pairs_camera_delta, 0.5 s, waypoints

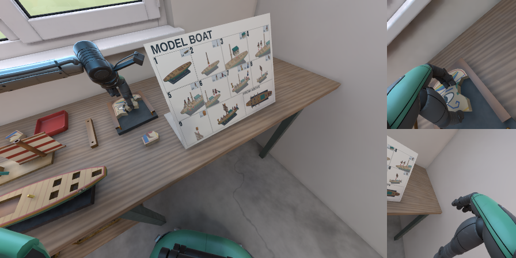R 387 -101 75, 23 35 91, 14 -94 33, 96, tips 15 -12 123, 21 106 124, 4 106 125, -13 107 122, -28 104 102. L -253 -111 515, 7 62 78, 46 67 -58, 51, tips 14 -12 124, 24 -76 126, 7 -80 125, -10 -43 56, -22 -42 51. Base. Camera 365, -6 -63 -77

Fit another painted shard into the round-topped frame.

R: position x=+0 y=+0 z=-1 thumb thumb_x=+0 thumb_y=+0 thumb_z=+0 | L: position x=-4 y=+4 z=+5 rotation rx=+0.0 ry=+0.0 rz=+0.0 grip=-14 thumb thumb_x=+1 thumb_y=-13 thumb_z=-1 index index_x=-1 index_y=+5 index_z=+0 middle middle_x=-1 middle_y=+8 middle_z=-2 ring ring_x=+0 ring_y=+0 ring_z=+0 little little_x=+1 little_y=+0 little_z=+0 | base forward=+0 left=+0 turn_left=+0.0
